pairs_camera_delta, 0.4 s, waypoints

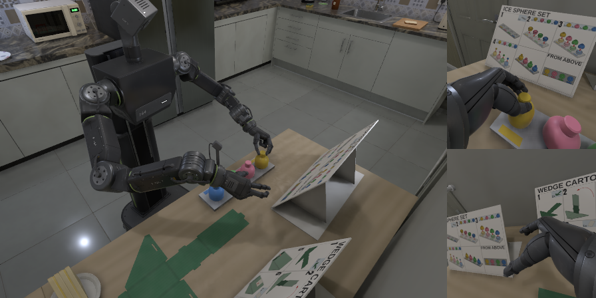R 98 99 773, 65 6 75, 63 50 -59, 77, tips 13 -6 105, 20 82 107, 5 85 105, -8 34 55, -18 33 50. L 166 14 1081, 1 99 -17, -100 1 4, 20, tips 13 -22 105, 20 -54 106, 5 -55 106, -8 -36 47, -18 -35 42. Base. Camera 796, 0 -76 -65

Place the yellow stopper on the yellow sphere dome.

R: position x=+0 y=+0 z=+0 grip=+1 thumb thumb_x=+0 thumb_y=+0 thumb_z=+0 index index_x=+0 index_y=+3 index_z=-1 middle middle_x=+0 middle_y=+0 middle_z=+0 ring ring_x=+0 ring_y=+0 ring_z=+0 little little_x=+0 little_y=+0 little_z=+0 | L: position x=+0 y=+2 z=+2 rotation rx=+0.0 ry=-0.1 rz=+0.0 grip=-15 thumb thumb_x=+1 thumb_y=-3 thumb_z=+0 index index_x=+0 index_y=+1 index_z=+0 middle middle_x=+0 middle_y=+2 middle_z=-1 ring ring_x=+0 ring_y=+1 ring_z=+1 little little_x=+0 little_y=+0 little_z=+0 | base forward=+0 left=+0 turn_left=+0.0
